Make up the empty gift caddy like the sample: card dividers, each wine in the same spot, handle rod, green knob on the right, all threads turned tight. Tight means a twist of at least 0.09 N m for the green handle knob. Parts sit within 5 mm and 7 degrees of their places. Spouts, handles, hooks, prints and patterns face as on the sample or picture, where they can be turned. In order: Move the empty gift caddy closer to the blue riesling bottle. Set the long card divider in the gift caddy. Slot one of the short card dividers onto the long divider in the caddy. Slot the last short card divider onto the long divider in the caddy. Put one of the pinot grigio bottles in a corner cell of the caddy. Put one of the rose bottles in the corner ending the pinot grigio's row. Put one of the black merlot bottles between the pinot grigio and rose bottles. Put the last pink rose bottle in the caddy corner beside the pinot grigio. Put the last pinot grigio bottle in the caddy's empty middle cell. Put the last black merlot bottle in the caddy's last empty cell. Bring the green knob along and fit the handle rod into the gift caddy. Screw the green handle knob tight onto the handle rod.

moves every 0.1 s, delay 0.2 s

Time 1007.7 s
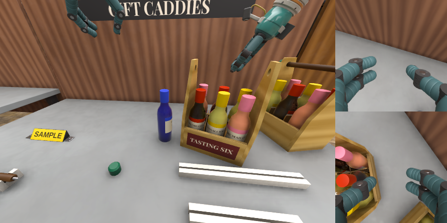C529 R557513352466590526559500581043t500469645i512530646m488530646e608450269 L453490350490563577599500513044t500531645i512470647m488470646e397433267 E502529

R476496502498502496500 L448498521511513500500e461518467
R481501500497502497500 L450501519510512500500e470517472
R484498501498501498500 L456499517509510499500e478512476
R489500500 L467501513507508499500
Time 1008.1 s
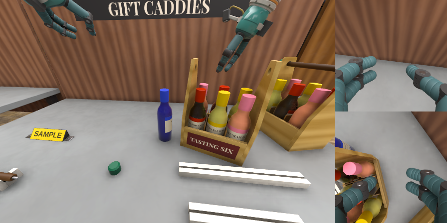C529 R547512352471593523562500579043t500469645i512530646m488530646e600447274 L430490359505551586600500494044t500531645i512470647m488470646e380440254 E502529

R494500500499501499500 L479501509505506499500
R497499501 L489499505
L496499501501501500500
L500500500
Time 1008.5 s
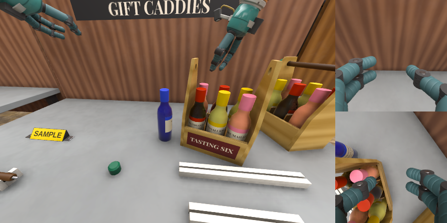C529 R543512352473594522563500578043t500469645i512530646m488530646e596446276 L420490363514544589599499485044t500531645i512470647m488470646e376443249 E502529

hold
hold
E509499
E533497
E566494
